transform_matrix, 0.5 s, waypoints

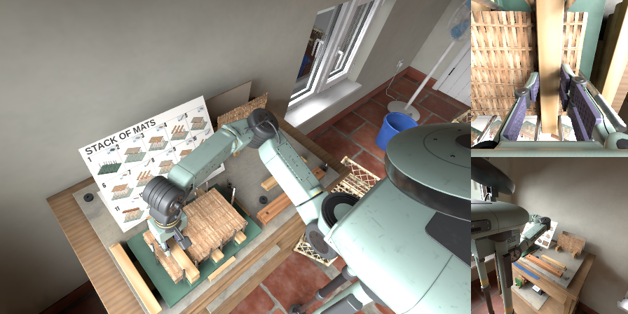R 508 345 108, 0 0 -100, -1 100 0, 29. Base. Camera 191 493 891, 43 -49 -76, -66 -75 11
matrix: -1.000 -0.007 -0.001 0.508 -0.007 1.000 0.003 0.345 0.001 0.003 -1.000 0.108; gripper: 0.029
base: 0.000 0.000 0.000

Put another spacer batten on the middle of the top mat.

matrix: -1.000 -0.007 0.003 0.508 -0.007 1.000 0.004 0.345 -0.003 0.004 -1.000 0.108; gripper: 0.042
base: 0.000 0.000 0.001
